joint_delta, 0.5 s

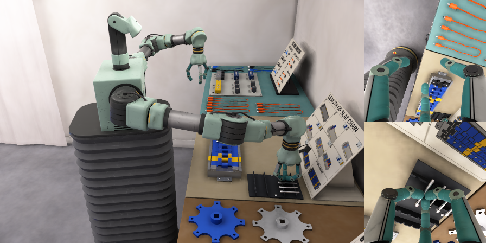R joints 83 23 -100 51 -114 91 -76, 643 -230 16, 0 0 -100, -22 -98 0, 2, tips 0 -12 132, 6 4 133, -7 5 133. L joints 110 79 -97 108 -127 126 19, 388 464 213, 0 0 -100, 83 56 0, 72, tips 0 44 146, 38 -22 147, -38 -22 146. Torso joints 396. Base. Camera 173 -1205 807, 6 89 -45, 100 -9 -4

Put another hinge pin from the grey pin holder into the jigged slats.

R570555503774465556692498t500503498i495496496m504497497 L501500500500500502499501t500500500i500500500m501500500 B500500500
